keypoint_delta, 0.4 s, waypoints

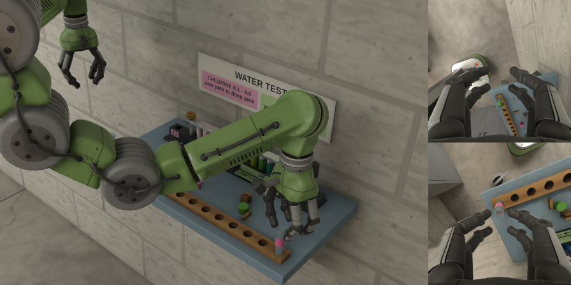R 151 693 779, 0 100 0, -48 0 88, 27, tips 18 -21 147, 18 22 146, -18 22 147, -18 -22 147. L -346 614 1273, 0 100 0, 88 0 48, 34, tips 19 25 147, 18 -25 147, -18 -25 147, -18 25 147. Base. Camera 770, 0 54 84, 100 -1 0

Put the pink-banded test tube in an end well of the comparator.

R500502500493500513507500487t501506499i500489500m500489500r500511500 L500501500497499499504499503t500501500i500500500m500500500r500500500 B500500500
